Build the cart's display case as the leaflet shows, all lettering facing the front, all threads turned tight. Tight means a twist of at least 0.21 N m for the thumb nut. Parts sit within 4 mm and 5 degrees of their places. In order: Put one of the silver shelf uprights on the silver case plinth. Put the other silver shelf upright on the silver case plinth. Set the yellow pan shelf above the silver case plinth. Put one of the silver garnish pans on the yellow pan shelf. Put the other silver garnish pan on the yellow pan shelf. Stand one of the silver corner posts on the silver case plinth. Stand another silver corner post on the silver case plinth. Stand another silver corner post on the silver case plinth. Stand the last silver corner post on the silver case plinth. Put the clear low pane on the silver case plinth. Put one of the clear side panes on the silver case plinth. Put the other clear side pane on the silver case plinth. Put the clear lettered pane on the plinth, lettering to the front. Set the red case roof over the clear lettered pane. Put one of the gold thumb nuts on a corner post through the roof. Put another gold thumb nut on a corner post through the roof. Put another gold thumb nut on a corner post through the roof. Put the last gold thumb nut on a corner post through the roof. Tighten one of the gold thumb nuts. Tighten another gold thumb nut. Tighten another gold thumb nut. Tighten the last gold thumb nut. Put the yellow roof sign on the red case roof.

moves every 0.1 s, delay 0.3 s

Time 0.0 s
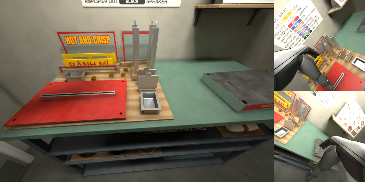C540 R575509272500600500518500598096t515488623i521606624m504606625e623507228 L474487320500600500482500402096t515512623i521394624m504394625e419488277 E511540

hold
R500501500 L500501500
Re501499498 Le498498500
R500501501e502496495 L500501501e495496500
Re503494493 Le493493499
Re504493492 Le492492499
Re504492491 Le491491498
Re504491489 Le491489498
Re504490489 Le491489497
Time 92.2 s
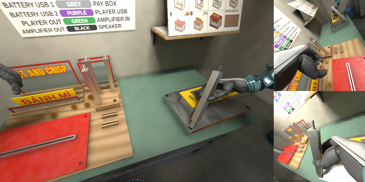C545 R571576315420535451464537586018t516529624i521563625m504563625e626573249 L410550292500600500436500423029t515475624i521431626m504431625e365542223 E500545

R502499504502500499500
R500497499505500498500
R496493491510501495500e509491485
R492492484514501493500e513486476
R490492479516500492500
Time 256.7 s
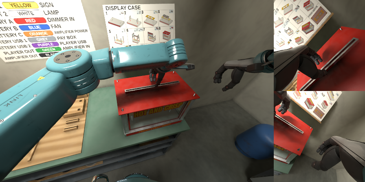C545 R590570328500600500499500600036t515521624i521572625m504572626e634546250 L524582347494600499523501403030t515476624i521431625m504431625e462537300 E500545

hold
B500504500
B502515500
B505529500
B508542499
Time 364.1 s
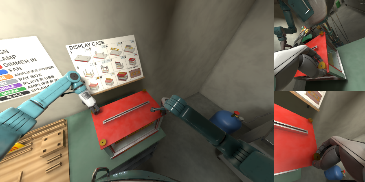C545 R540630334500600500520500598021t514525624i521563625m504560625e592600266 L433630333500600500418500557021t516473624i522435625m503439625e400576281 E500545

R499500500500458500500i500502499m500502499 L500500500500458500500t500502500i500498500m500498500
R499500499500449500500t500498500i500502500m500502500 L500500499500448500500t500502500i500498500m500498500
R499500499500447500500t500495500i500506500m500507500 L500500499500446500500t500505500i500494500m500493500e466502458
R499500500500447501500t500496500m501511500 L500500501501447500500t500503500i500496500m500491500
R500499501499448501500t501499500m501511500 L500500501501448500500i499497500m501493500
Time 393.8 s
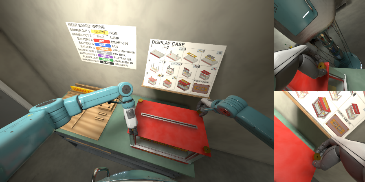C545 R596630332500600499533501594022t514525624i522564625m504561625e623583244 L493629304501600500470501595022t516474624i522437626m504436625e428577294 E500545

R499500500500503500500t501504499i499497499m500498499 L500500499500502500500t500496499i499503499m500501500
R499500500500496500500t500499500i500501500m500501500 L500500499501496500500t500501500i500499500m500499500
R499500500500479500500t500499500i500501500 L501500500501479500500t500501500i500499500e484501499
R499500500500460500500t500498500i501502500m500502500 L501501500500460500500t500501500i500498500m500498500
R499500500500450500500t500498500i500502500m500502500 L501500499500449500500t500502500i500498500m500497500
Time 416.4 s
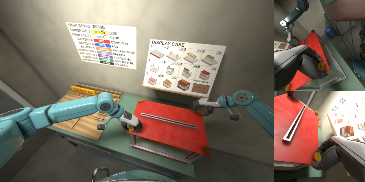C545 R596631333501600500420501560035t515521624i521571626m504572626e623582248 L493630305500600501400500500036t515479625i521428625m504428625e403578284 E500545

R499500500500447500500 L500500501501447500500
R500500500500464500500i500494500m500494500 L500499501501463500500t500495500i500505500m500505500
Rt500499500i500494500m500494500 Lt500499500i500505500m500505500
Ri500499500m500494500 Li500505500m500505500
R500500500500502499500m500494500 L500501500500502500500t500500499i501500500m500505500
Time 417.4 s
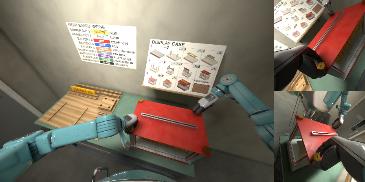C545 R595630332500600500406500466025t515523624i521566626m504561627e610578275 L493630305500600500445500416024t515474624i521434625m504436625e409595271 E500545

R502500500500554501500t503514497 L500500499500553500500t500487497i500508498m500504499
R502500500500554501500 L500500500499553500500t500486497i500509498
R501500499500553501500 L500500500499552499500t500485496i500510497
R501500499500552500500i499488496e510501462 L500500500499551499500m500504498
R500501499500551500500e498513469 L500500500500551500500e529495520
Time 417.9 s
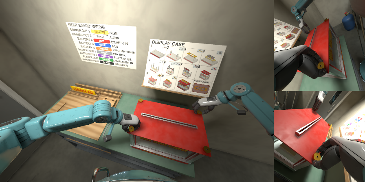C545 R595630333501600500408501539021t514526624i521564626m504561625e619582259 L493630304499600500403499476022t516472624i521435625m504435625e401583278 E500545

R500501499501552500500 L500500500500552500500
R500500499501554500500e481528486 L500500499500554500500
R500500499501554500500 L500500499500555500500
R500501499501555501500 L500500499500555500500
R499500499501555500500 L500500499500554501500
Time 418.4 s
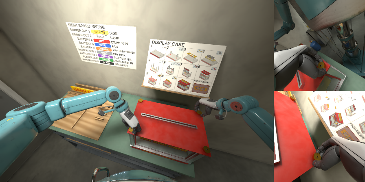C545 R596631333501600499478501598021t514526624i521564626m504561625e621587241 L493630305500600500424500565022t516472624i522435625m504436625e412577289 E500545

R499500499500555500500t505513497 L500500499500554501500e546487511
R498500499500541500500 L500500499500541501500
R498500500500520500500i499489497 L500499499500521501500t500486497i499508498
R498500500t502506499i500495499m500498500 L500499499501506501500t500493499i499504499m500502500
R498500500500499499500t499500500i501500500m500501500 L500500499501499501500t500501500i501500500m500499500
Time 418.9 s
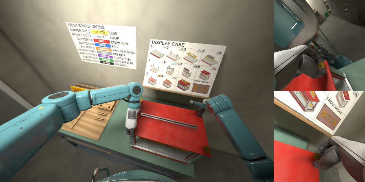C545 R596631332499600500569500573021t514525624i521563626m504560625e603603246 L493630305501600500511500599022t515472624i522435625m504436624e436572298 E500545

R498500500500485500500t499499500i500501500 L500500499500485500500i500499500
R498501501500465500500t500498500i500501500m500502500 L500500499500465500500t500501500i500498500m500498500
R499500501500451500500t500498500i499502500m500502500 L500500499500451500500t500501500i500498500m500497500
R499500500500447500500t500496500i500503500m500503500 L500500499500447500500t500503500i500497500m500496500e455509489
R499499500500446501500t501495500i500507499m500510499 L500501500500446500500t501504499i500497500m500496500
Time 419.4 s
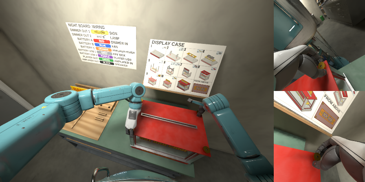C545 R596631332500600500564500577024t513524624i521565626m504562625e600604247 L493630305500600500505500600025t515475625i522434625m504435625e438571298 E500545

R499499500500446501500t501497500i500505499 L500501500500446500500
R500499501500447501500t501500500e523470508 L500500500500447499500t500501500i500498500m500498500
R501500501500449501500t501502500m501502500 L500500500500448499500m500498500
R501500501500449501500 L500500500500449500500
R500499500500449501500 L501500500500449500500e478513476
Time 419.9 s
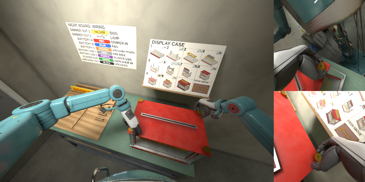C545 R595631332501600499472501596037t514519624i521571625m504571625e620588240 L493630305499600500420499560034t516479624i522430625m504430625e416576291 E500545

R499499500501448501500 L501500500500448499500i499499500e487523473
R499500500501447500500 L500500500500447499500
R498500500500446500500t500505500i500496500m500496500 L500500501500446499500t500494500i500505500m501504501
R499500500500446500500 L500500502500446500500i500505500
R500499500500456500500i500496500m500496500 L500500502500456500500i500505500m500505500
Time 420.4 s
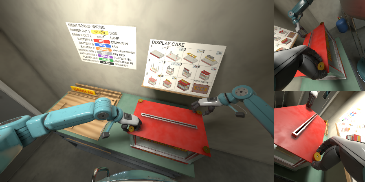C545 R596631332500600500406500534036t515521624i521572625m505572625e620582255 L493630304499600500405499470035t515478624i521429625m504428625e402583279 E500545

R500499500500477499500t500499500i500496500m500496500 L500500501501477500500t500495500i500505500m500506500
Rt500498500i500496500m500496500 Lt500500499i500505500m500506500
R500501500500501499500i500496500m500496500 L500501500500501501500t501500500i500501500m500505500
Ri500498500m500496500 Lt501496499i500503499m500501499
Ri500501500m500496500 L500501500500500501500t501489498i500506498m500502498
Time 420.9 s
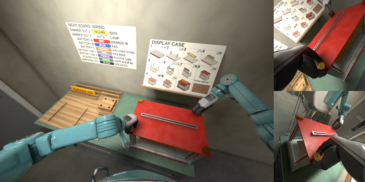C545 R595630332499600500406499465028t515524624i521567625m505567625e610578275 L493630305501600500446501416025t514475625i521434626m504435626e409596270 E500545

R501501500500509499500m500496500 L500501499500509501500t501484496i499509497m500503498
R501501500500529499500m500498500 L500501499500529500500
R501501500500546500500t500506499i500496499m500500499 L500501499499546500500m500504499
R501500500500553501500t501511498i500492498m500498499 L500500499499552500500t501485497i500509498
R502500500500554501500t501515496i500489497m500497498 L500500499499553500500t501485496i500511497
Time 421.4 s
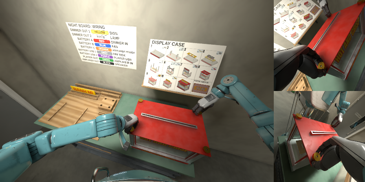C545 R595631333501600500403501476026t515523624i521566625m505562625e611579274 L493630305500600500436500423022t515473624i521435625m504436625e408595271 E500545

R501500500500554500500t502513497m500495498 L500500500500554500500m501505498
R501499500501554500500 L500500500500554499500
R500499500501552501500e504508466 L500500500499553499500
R500500500501552501500e491521474 L500500499499552500500
R500500499501553500500t503512497 L500500499500553500500
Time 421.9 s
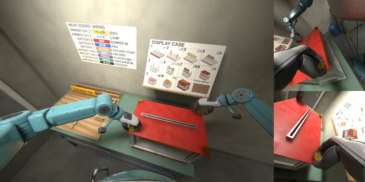C545 R596631333501600499425502566022t514526624i522565625m504563625e622583251 L493630305499600501400499508022t515473624i522435625m504437625e403580282 E500545

R500499499500554500500e473532494 L500500499500554500500
R500499500500555500500 L499500499500555500500
R500499500501555500500 L499500499500555501500
R499499499501555499500 L500500500500554501500
R499499500500547499500 L500500500500546501500
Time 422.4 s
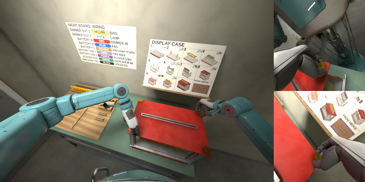C545 R596631332500600499512501599022t514526624i522564625m504562625e617593240 L493630305501600500450500587022t516473624i522435625m504437625e420575293 E500545

R499499500500526499500 L499500500500526501500
hold
Rt504513498 L500500499501501500500
hold
hold
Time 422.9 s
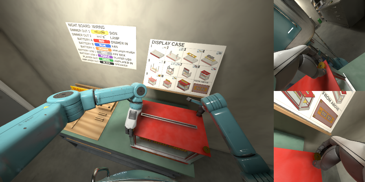C545 R596631332500600500575500566022t514526624i522564625m504562625e598605248 L493630305500600499520501598022t515473624i522435625m504437625e440571298 E500545

R499499500500501500500t502508498i499494498m500497499 L500500500500501500500t500491498i499506498m500502499e500496502
Rt500501499i500499500m500499500 Lt500498500i500501500m500501500e501494503
R499500500500500500500t500499500i500501500m500501500 L499500500500500500500t500501500i500499500m500499500
R500500500500495500500t500498500i500501500m500502500 L499500499500495500500t500502500i500499500m500498500e496496501
R500500500500477500500t500498500i500502500 L500500499500477500500t500502500i500498500m500498500e482500499
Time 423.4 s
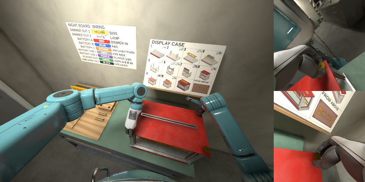C545 R596631332500600500575500566022t514526624i522565625m504562625e598605249 L493630305500600500521500598022t515473624i521435625m504436625e440570299 E500545

R500500501500458500500t500497500i500502500m500503500 L500500500500458500500t500502500i500497500m500497500
R500500500500449500500t500496500i500504500m500504500 L500500500500449500500t500504500i500495500m500494500
R500499500500447501500i500503500m500503500 L500500500500447500500
R499500500500446501500t501499500i500503500m500505500 L500500500500446500500t500501500m500496500
R500500500500446501500t501501500m500504500 L500500500500446499500
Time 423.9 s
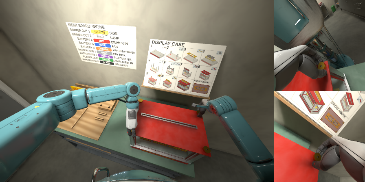C545 R596631332500600500542500591029t514522624i522567625m504565625e605602244 L493630304500600500479500598029t515477625i522432626m504433625e433570298 E500545

R501499500500447500500i499502500 L500500500500448499500
R501500500500449500500e507484521 L500500500500449500500
R501500501500449501500 L501500500500449500500e473509478
R500500501500448501500 L501500500500449499500e482524472
R499500500501447501500 L501500500500448499500
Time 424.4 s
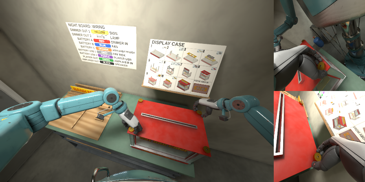C545 R596631332501600499448501585035t515521624i522571625m504571625e623585242 L493630305499600501407499537035t515478625i522429626m504429625e409575289 E500545

R499500500500447500500t500502500i500499500m500499500 L500501501500446500500t500497500i499502500m500501500
R499499500500446500500t500505500i500495500m500496500 L500500502500446500500t500493500i499506500m500505500
R500499500500447500500 L501500502501447499500
R500500500500465499500t500504500i500495500m500496500 L500500501501463500500t500494500i500506500m500505500
R500500500500486499500t500499500i500495500m500496500 Lt500499499i500506499m500505500
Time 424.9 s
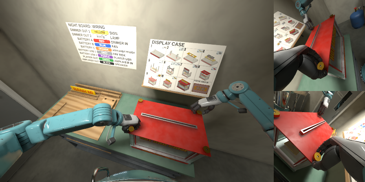C545 R595631332500600500400500506034t515522624i521571625m504571625e617582262 L493630305499600500416499445033t515477625i521429626m504429625e402586276 E500545

R500501499500498499500t500498500i500495500m500496500 L500500500500498501500i500501499m500505500
R500501500500502499500i500500499m500496500 Lm500502500
R501501500500501499500i500501500m500495500 L500501500500501500500t501492499i500505499m500500499
R501500500500501500500 L500500500500502500500t502486498i500509499m500501499
R501500500500517500500t500502500m500501500 L500500500500517500500m500502499
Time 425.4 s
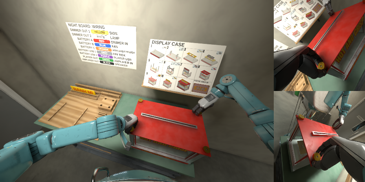C545 R595631332500600500406500465026t515523624i521565626m504564625e609578276 L493630305500600500446500416025t514475624i521434625m504436626e409596271 E500545

R501501500500537500500t501508499i500496499m500499499 L500501500500537501500t501488497i500508498m500503499
R501501500500550500500t501513497i500492497m500497498 L500501499500549501500t500487497i499509497
R501500500500554500500t502515496i500491497m500495498 L500501499499553500500t500486496i499510497m500503499
R501500500500554500500 L500500500499553499500t500485496
R501499500501552501500t503513497i499491498m500495498 L500500500499552499500t501484496i499510497m501504499e510480522
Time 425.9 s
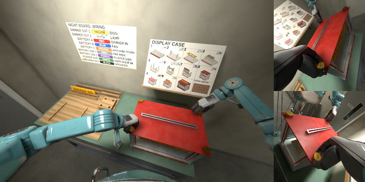C545 R595631332501600500400501500024t514525624i521566625m504563625e613581269 L493630305499600500420500441022t516473625i522435626m504435625e404591273 E500545

R500499500501552501500 L500500500500552500500
R499499500501552501500e500511469 L500500500500552500500
R499500500501552500500e488523477 L500500500499553500500
R500500500501553500500 L500500500499554500500
R500500500501554500500 L500500499500554500500
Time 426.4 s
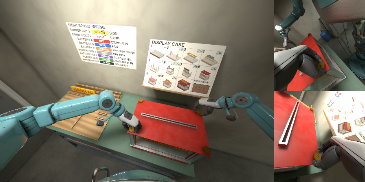C545 R596631332501600499444501583022t514527624i521565625m504562625e623583246 L493630305500600501405499532022t515472625i521435626m504436625e405578285 E500545

R500500500501555500500 L500500499500554500500
R500500500500555500500 L500500500500555501500t499485496i500511497
R500499500500555500500 L500500500500555501500
R499499500501542499500 L500500499500541501500
R499499500501521499500m501496499 L500500499500520501500i499510497
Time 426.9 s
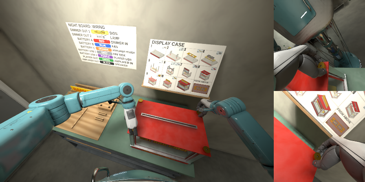C545 R596631332500600500536501593022t514527624i521565625m504562625e612597241 L493630305501600500474500596022t516472625i521435626m504436625e426574295 E500545

Rt501506499i500496499m500498500 Lt500493498i499505498m500502499
R500499501500499500500t500499500i500501500m500500499 L500500499501499501500t501500500i500499500m499500500
R500499501500484500500m500501500 L500500499501485501500t500501500m500499500e489500500
R500500501500465500500t500499500i500502500m500502500 L500500499500465500500t500501500i500498500m500498500
R500500500500452500500t500498500i500502500m500503500 L500500500500452500500t500501500i500498500m501497500
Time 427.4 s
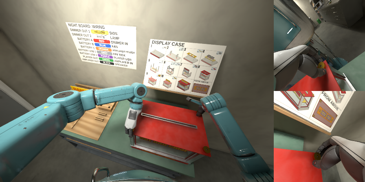C545 R596631332500600500575500566022t514526624i521565625m504562625e598605249 L493630305500600500521500598023t515473625i521435625m504436625e440571298 E500545

R499500500500447500500t500497500i500504500m500503500 L500501499500447500500t501502500i500497500m500496500
R499500500500446500500t500496500i500504500m500507500 L500500500500446500500t501505499i500495500m500495500e452508484
R500500500500446501500 L500500500500446499500t500504499m500496500
R501500500500447501500t500499500i500502500m500505500e523470508 L500500501500447499500t500502500
R501499500500448501500 L500501500500448499500
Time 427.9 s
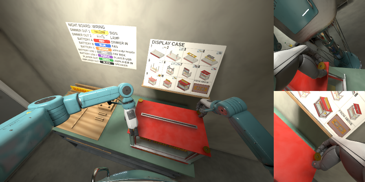C545 R596631332501600499512501599029t514523624i521569625m504565625e613596241 L493630304499600501450499587030t515477625i522431626m504432625e426575295 E500545

R499500500500449501500t501501500 L500500500500448500500t500499500
R498500498500448501500i501495499 L500500499500449499500e477514476
R499500499500448501500 L500500499500449499500e487524473
R499500500500447500500i500499500 L500500501500447500500
R499500501500446500500t500504500i500496500m500496500 L501500502500446500500t500495500i500506500m500505500
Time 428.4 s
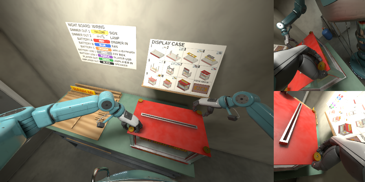C545 R596631332501600500425501567036t515521624i521572625m504571625e623583247 L493630305499600501400499508036t515479625i521428626m504429625e405578284 E500545

R499500500500446500500 L501500502500446499500
R500499500500456500500t500504500i500496500m500496500 L500499501501455499500i500506500m500505500
R500499500500477499500t500499500i500496500m500496500 L500500501501476500500t500499500i500506500m500505500
Rm500496500 L500501500500494501500t500501500i500506500m500505500
R500501500500501499500i500496500m500496500 L500501500500501501500i500501500m500505500
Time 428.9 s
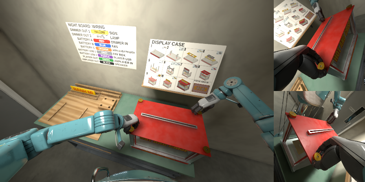C545 R595631332499600500403499476029t516524624i521568625m504568625e613580270 L493630305501600500436500423027t515475624i521433626m505433625e405592272 E500545

Ri500501500m500496500 Lt500497500i499503499m500501500
Rm500496500 Lt501490498i499506498m500501499
R501500500500509499500m500496500 L499501499499509501500t501485497i499510497m500502498
R501501500500529500500t500503500i500498500m501500500 L500501499499529501500t501484496i499511497m500504498
R501501500500546500500t500508499i500494499m501499499 L500501499500546500500
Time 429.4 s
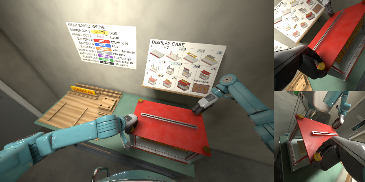C545 R595631332500600500406500466026t515523624i521566625m504563625e610578275 L493630305501600501445501416025t515476625i521436626m504436626e409596270 E500545

R501500499500553500500t501513497i500491498m501497498 L499501499500553500500
R501500500500554500500t501514497i500491498m500495498 L499501499500554500500t501486497
R502500500500554500500t502514497i499491498m500494498 L499500500499554500500t501487497
R501500500501554500500t503513497 L499500501499553500500
R500500500501553501500i499490497e503509466 L499501500499553500500
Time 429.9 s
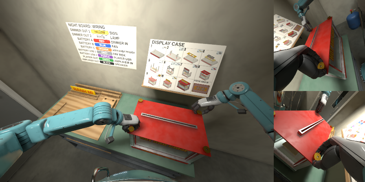C545 R595631333501600500405501532023t514526624i521565625m504562625e618582261 L493630305499600500405499469023t515473624i521435626m504436625e402586276 E500545

R500500500501552501500e490522474 L500500500499553500500t499487496i500512496
R500500500501553500500 L500500500500553500500
R500500500500554499500e473532494 L500500500500554499500
R501500499500555500500 L499500500500554500500
R501500499501555500500 L500500500500554500500t496487497
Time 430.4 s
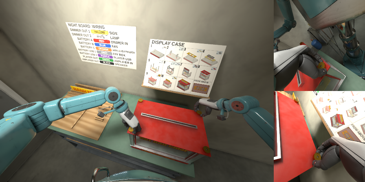C545 R596631332500600499472501596022t514526624i521564625m504562625e621587241 L493630304499600500421500561022t517473624i521436626m504437625e411576289 E500545

R500500499500555499500 L500500500500554500500
R499499500500547499500 L500499501500546500500t493487497
R499499500500526499500 L502499501501526500500
L503500500501509500500t490489496i500509497m500505498
R499499500500501500500
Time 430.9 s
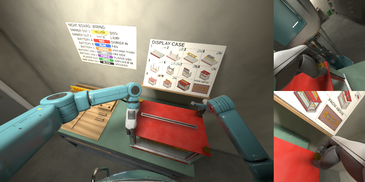C545 R596631332500600500565501576022t515526624i521564625m504562625e604603245 L492630304500600499506501600020t521472624i521438625m504437625e435573297 E500545

hold
R499499500500501500500t502508499i499494499m500497499 Lt493493499i499505499m501503499
Rt500501500i500499500m500499500 L503500500501501499500t499499500i499501500m501500500
Rt500499500i500501500m500501500 Lt500501500i500499500m500499500
R499500501500499500500t500498500i500501500m500501500 L503500500501499500500t500502500i500499500m500498500
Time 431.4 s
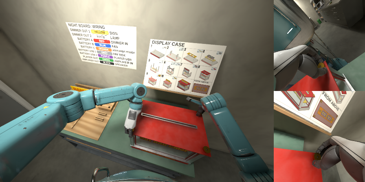C545 R596631332500600500575500566022t515526624i521564625m504562625e598605249 L492631305500600499520501598020t520472624i522438625m503437625e440571298 E500545

R500500501500490500500i500502499m500502499 L502500500500490500500t499502500i500498500m500498500
R500500500500470500500t500497500i500502500m500502500 L502500500500470499500t499502500i500498500m500497500
R500500500500453500500t501495500i500505500m500508500 L502500499501453500500t497505500i500493499m500494500e462508493
R500500499500446500500 L501500500501446500500t495505500i499493499
R500499500500453501500t500498500 L500500500500453499500t495503500i499495500
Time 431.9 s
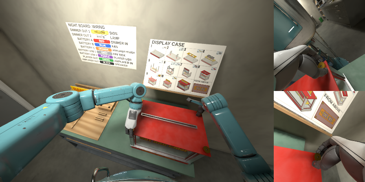C545 R596631332500600500567500574027t515524624i521567625m504564625e599605248 L493630305500600499510501599025t522475624i522434626m504434625e439572298 E500545

R500499500501474501500t500501500 L499500501499473499500
Rt500502500
Li500501500
Rt500505500i500495500m500495500 Lt499495500i500504500m500504500
Rt500505500i500494500m500494500 Li500505500m500505500
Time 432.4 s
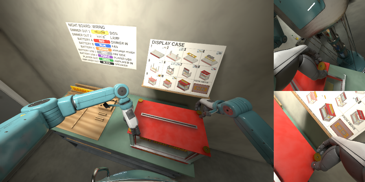C545 R596631332500600500503500600036t515520624i521571626m504572626e616594240 L493630305500600500442500581036t516479624i521428625m504429625e421576293 E500545

Rt500505500i500494500m500494500 Li500505500
Rt500501500i500494500m500494500 Lt500499500i500505500m500505500
Rt500499500i500494500m500494500 Lt500502500i500505500m500505500
Ri500499500m500494500 Li500501500m500505500
Rt500505499i500496499m500498499 Lt500499500i500501500m501500500
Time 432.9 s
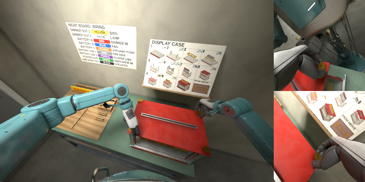C545 R596631332500600500503500600026t515525625i521566626m504566626e616594239 L493630305500600500442501582027t515475624i521433625m504433625e421576293 E500545

Rt501518496i499490497m500496498 Lt501490498i500506498m501502499
Rt502527492i499483494m501493496 L500500500t501481495i500513496m500505497
R500500500 Lt501483496
R500500500500506500500t502526491i499481493m501491496 L500500500500506500500t501481495i499513496m500507498
R500500500499521500500 L500500500500520500500t502481495i499513496
R500500500499534500500i498482494 L501500500501532500500t502480494i499514495m501506498
R500500501500540500500t504525492 L500500500500537500500t501478493i499516494m501507497e532490511
